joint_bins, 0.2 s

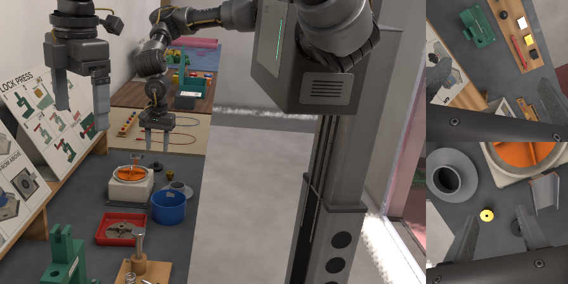R joints 78 37 -112 114 -66 -20 -87, 407 -253 144, 0 0 -100, 95 -31 0, 48. L joints 134 34 -137 100 -66 32 -173, 532 341 468, 0 0 -100, -64 77 0, 110. Torso joints 892. Base. Camera 410 965 685, -14 -91 -39, -99 13 7

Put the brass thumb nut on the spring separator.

116 139 119 132 142 111 78 112 128 128 128 128 128 128 128 255 128 128 128 128
